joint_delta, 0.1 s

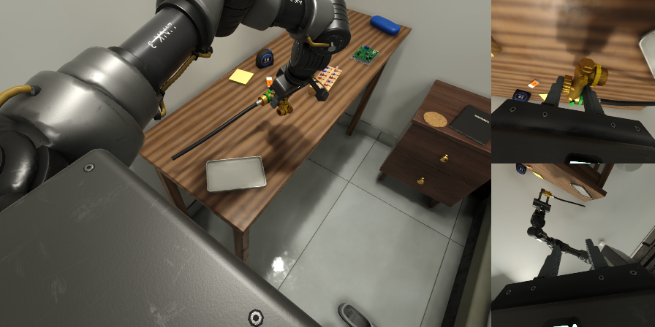R joints 37 49 -29 94 -70 45 -6, 474 -219 222, -9 99 -11, -78 -14 -61, 47. L joints 98 18 -126 66 -75 1 -145, 652 345 124, 11 36 -93, -97 22 -2, 36. Torso joints 718. Camera 108 45 644, 46 37 -81, 62 -78 0

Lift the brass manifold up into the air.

R500500500500500499500500 L537547551582509553613464
